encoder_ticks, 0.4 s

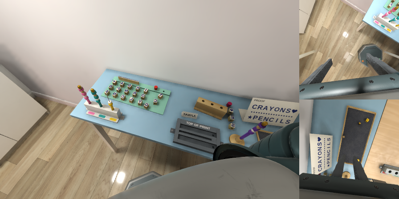R joints 88 138 -85 109 -87 93 -87, 55 -737 226, 1 1 -100, -85 52 0, 28. L joints 116 77 -86 118 -70 113 -135, 423 456 389, 0 0 -100, 0 -100 0, 128. Torso joints 845. Base. Camera 121 -26 654, 57 -21 -80, -35 -94 0
3046,3620,1083,3293,1062,3103,1059,28,3365,2927,1069,3387,1248,3330,509,128,845,0,0,2048

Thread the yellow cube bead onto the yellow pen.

3101,3655,958,3091,1002,3022,987,28,3365,2925,1074,3385,1250,3334,510,128,842,0,0,2048
